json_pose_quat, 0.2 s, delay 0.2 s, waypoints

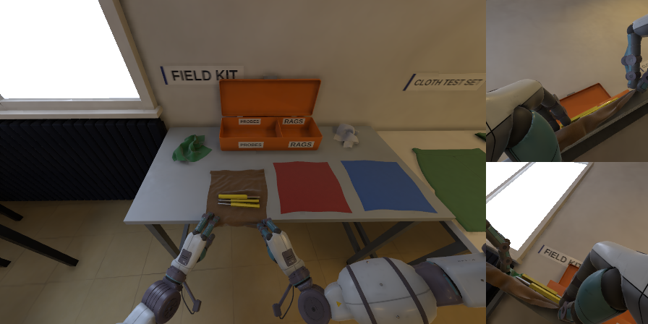R 475 -68 830, 79 38 -48, 43 21 88, 0, tips 20 49 154, 26 64 155, 6 61 155. L 487 115 797, 80 -37 -47, -43 19 -88, 67, tips 21 -13 153, 30 -101 155, 5 -101 154. Base. Head 0 45. Camera 196 0 1448, 71 0 -71, 0 -100 0
{"right": {"position": [0.475, -0.068, 0.830], "rotation": [0.272, 0.457, 0.730, 0.430], "gripper": 0.000, "thumb": [0.020, 0.049, 0.154], "index": [0.026, 0.064, 0.155], "middle": [0.006, 0.061, 0.155]}, "left": {"position": [0.487, 0.115, 0.797], "rotation": [0.276, -0.462, 0.721, -0.436], "gripper": 0.067, "thumb": [0.021, -0.013, 0.153], "index": [0.030, -0.101, 0.155], "middle": [0.005, -0.101, 0.154]}, "base": [0.000, 0.000, 0.000], "head": [0.001, 0.786]}

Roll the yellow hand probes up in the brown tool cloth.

{"right": {"rotation": [0.275, 0.458, 0.727, 0.432], "thumb": [0.024, 0.077, 0.144], "index": [0.028, 0.045, 0.148], "middle": [0.007, 0.054, 0.151]}, "left": {"position": [0.491, 0.113, 0.803], "rotation": [0.281, -0.456, 0.716, -0.448], "gripper": 0.076, "thumb": [0.021, -0.008, 0.153], "index": [0.030, -0.107, 0.155], "middle": [0.006, -0.107, 0.154]}}
